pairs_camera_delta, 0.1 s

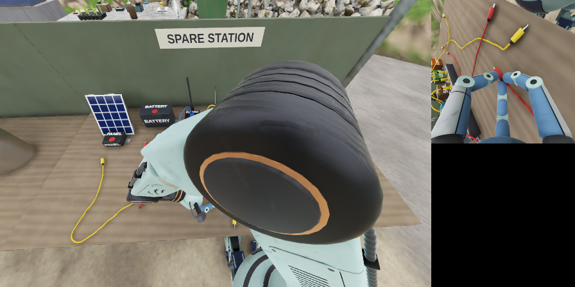R 3 192 519, 71 33 62, -70 48 53, 8, tips 0 -18 146, 9 3 144, -8 3 144. Base. Head -3 54. Camera 582, 0 -58 -81

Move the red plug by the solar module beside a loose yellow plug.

position x=+29 y=+3 z=+26 rotation rx=+0.0 ry=-1.2 rz=-1.6 grip=-8 index index_x=-9 index_y=+0 index_z=-4 middle middle_x=+9 middle_y=-1 middle_z=-4 | base forward=+0 left=+0 turn_left=+0.0 | head pan=-0.1 tilt=-0.1
